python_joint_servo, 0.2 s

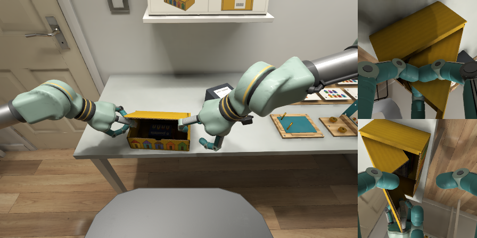R joints 114 37 -111 137 89 -59 -34, 407 -47 152, 30 42 -86, -91 41 -11, 51, tips 0 -33 134, 29 17 135, -29 17 135. L joints 73 61 -77 123 97 -63 -91, 478 169 93, 33 -53 -78, 94 25 23, 2, tips 0 8 129, 6 -2 129, -12 -5 135. Torso joints 276. Base. Head 0 47. Camera 104 1 531, 68 0 -73, 0 -100 0
right.servo_j([1.996, 0.644, -1.945, 2.390, 1.554, -1.025, -0.598])
right.gripper.move(0.051)
right.move_thumb(0.000, -0.033, 0.134)
right.move_index(0.029, 0.017, 0.135)
right.move_middle(-0.029, 0.017, 0.135)
left.servo_j([1.278, 1.067, -1.344, 2.151, 1.690, -1.104, -1.588])
left.gripper.move(0.002)
left.move_thumb(0.000, 0.008, 0.129)
left.move_index(0.006, -0.002, 0.129)
left.move_middle(-0.012, -0.005, 0.135)
torso.move(0.276)
base.move(0.000, 0.000, 0.000)
head.move(0.000, 0.821)

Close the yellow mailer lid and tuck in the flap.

right.servo_j([2.177, 0.497, -1.945, 2.303, 1.880, -1.083, -0.456])
right.gripper.move(0.057)
right.move_thumb(0.000, -0.036, 0.138)
right.move_index(0.032, 0.019, 0.139)
right.move_middle(-0.032, 0.019, 0.138)
left.servo_j([1.276, 1.063, -1.345, 2.145, 1.697, -1.101, -1.604])
left.gripper.move(0.011)
left.move_thumb(0.000, -0.007, 0.117)
left.move_index(-0.014, 0.008, 0.109)
left.move_middle(0.016, 0.009, 0.104)
head.move(-0.002, 0.821)
